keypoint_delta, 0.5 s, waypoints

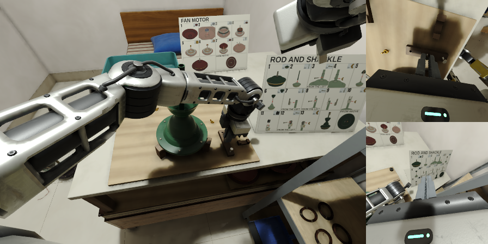R 232 99 283, 56 51 65, 80 -55 -25, 2. L 166 461 328, -2 100 0, 15 0 -99, 9. Base. Head 8 49. Camera 514, 0 75 66, 100 0 0

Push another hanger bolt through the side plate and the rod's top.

R500500500503498499496503501 L386369379606476520610477503 B500500500 E499500
